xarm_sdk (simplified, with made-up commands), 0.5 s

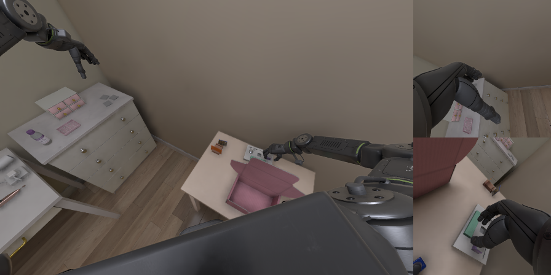R 373 -451 881, -5 -4 -100, 65 76 -7, 34, tips 13 16 105, 20 62 105, 6 62 105, -8 34 56, -18 33 50. L 722 264 1299, 0 0 -100, -98 22 0, 81, tips 13 10 103, 18 -89 104, 3 -90 105, -11 -90 102, -24 -88 86. Base. Head -15 54. Camera 125 -20 1561, 57 -15 -81, -26 -97 0
right.set_servo_cartesian([372.7, -450.6, 881.0, -176.1, -0.7, 139.2])
right.set_gripper_position(353)
right.move_thumb(12.5, 15.9, 104.7)
right.move_index(19.7, 62.1, 105.2)
right.move_middle(5.7, 62.1, 104.9)
right.move_ring(-8.0, 33.9, 55.7)
right.move_little(-18.0, 32.9, 50.2)
left.set_servo_cartesian([721.9, 263.7, 1299.3, 180.0, 0.0, -102.6])
left.set_gripper_position(850)
left.move_thumb(12.7, 10.4, 103.3)
left.move_index(17.7, -89.1, 104.2)
left.move_middle(3.4, -89.6, 105.2)
left.move_ring(-10.5, -90.1, 102.1)
left.move_little(-23.7, -87.9, 85.7)
base.move(0.0, 0.0, 0.0)
head.move(-15.0, 54.0)

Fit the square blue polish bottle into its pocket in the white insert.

right.set_servo_cartesian([314.6, -472.9, 881.5, -171.3, 0.2, 162.7])
right.set_gripper_position(355)
right.move_thumb(12.7, 15.4, 104.7)
right.move_index(19.5, 62.0, 105.3)
right.move_middle(5.7, 62.1, 104.8)
right.move_ring(-8.0, 33.9, 55.0)
right.move_little(-17.9, 32.9, 50.3)
left.set_servo_cartesian([722.1, 263.6, 1299.1, 180.0, -0.1, -102.6])
base.move(0.1, 0.1, 0.0)
